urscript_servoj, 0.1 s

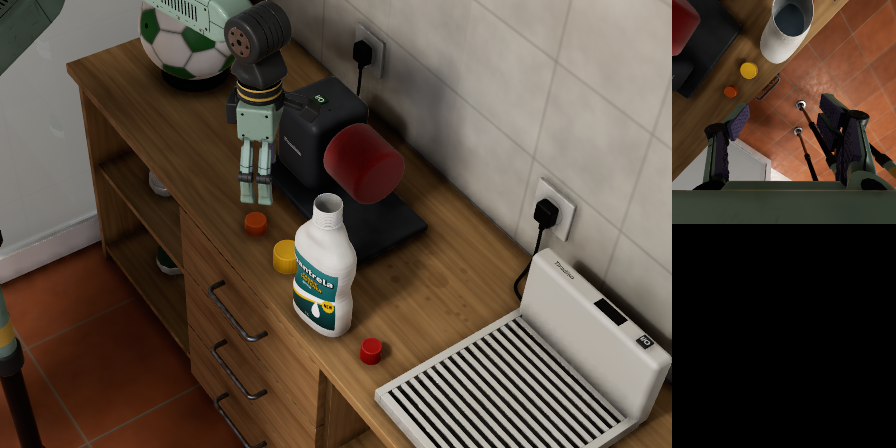R joints 21 110 83 100 68 89 -34, 346 -485 292, -7 -4 -100, -100 -2 7, 86. Torso joints 563. Camera -840 -735 1439, 69 8 -72, 16 -99 5
servoj([0.3676, 1.9115, 1.4520, 1.7433, 1.1788, 1.5485, -0.5929])
rq_move(71)
set_torso([0.563])

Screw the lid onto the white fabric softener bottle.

servoj([0.3291, 1.9096, 1.5516, 1.7136, 1.2018, 1.4776, -0.9102])
rq_move(85)
